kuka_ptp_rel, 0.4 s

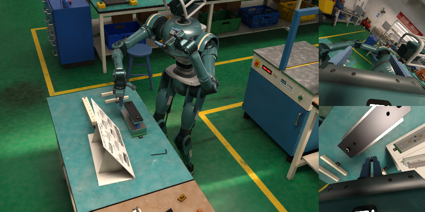R joints 74 8 -81 62 73 -89 -79, 543 -24 151, 0 0 -100, 74 67 0, 9. L joints 66 39 -10 98 -44 87 -2, 375 162 608, -20 -97 -11, -90 14 41, 110. Torso joints 476. Base. Camera 1634 1284 1367, -60 -54 -59, -69 72 4

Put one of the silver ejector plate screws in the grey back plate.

R: PTP_REL {A1 1.94, A2 -12.27, A3 -2.52, A4 -9.69, A5 1.30, A6 1.20, A7 -12.34}
R: GRIP(0.2)
